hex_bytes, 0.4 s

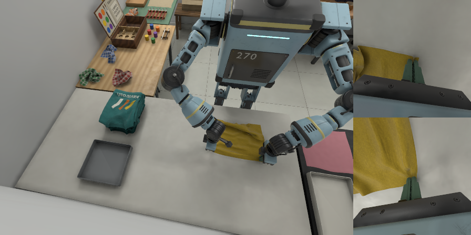R 155 927 360, -1 100 -1, -27 -2 -96, 1. L 430 927 290, -1 100 0, -26 -1 -97, 3. Base. Camera 1741, -3 86 52, 100 3 0

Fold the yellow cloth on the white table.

8027FD7798138017FFCF0800800800800800800F2D800800800
